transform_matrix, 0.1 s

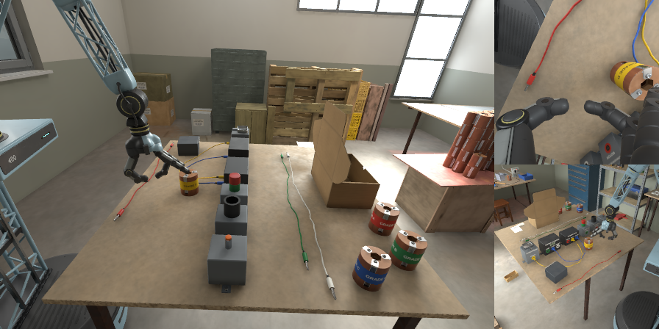R 552 -36 899, 7 -3 -100, 95 30 6, 24, tips 0 -25 158, 30 123 159, 0 22 160, -30 122 159. Base. Camera 697 -836 1360, 23 86 -46, 97 -24 4
matrix: -0.295 0.953 0.068 0.552 0.954 0.298 -0.033 -0.036 -0.052 0.055 -0.997 0.899; gripper: 0.024; thumb: 0.000 -0.025 0.158; index: 0.030 0.123 0.159; middle: 0.000 0.022 0.160; ring: -0.030 0.122 0.159
base: 0.000 0.000 0.000

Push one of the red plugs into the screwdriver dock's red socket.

matrix: -0.031 0.999 0.025 0.499 0.999 0.032 -0.028 -0.049 -0.028 0.024 -0.999 0.873; index: 0.030 0.125 0.156; ring: -0.030 0.124 0.157
